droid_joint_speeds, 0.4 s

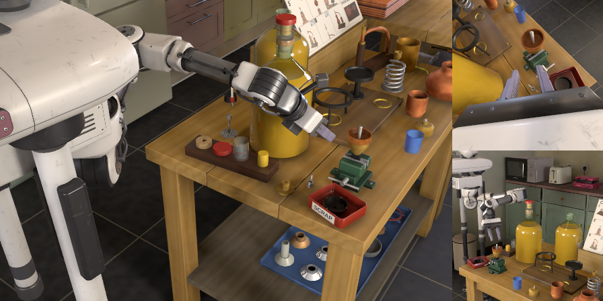R joints -46 100 86 127 -57 -69 108, 753 -166 158, 68 -21 -70, -31 -95 0, 36. Torso joints 483. Base. Camera -134 -722 802, 59 58 -56, 70 -72 -1

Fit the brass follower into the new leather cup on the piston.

[-0.28, -0.15, 0.30, 0.49, 0.41, -0.09, -0.34, 0.68, 0.000, 0.000, 0.000, 0.000]
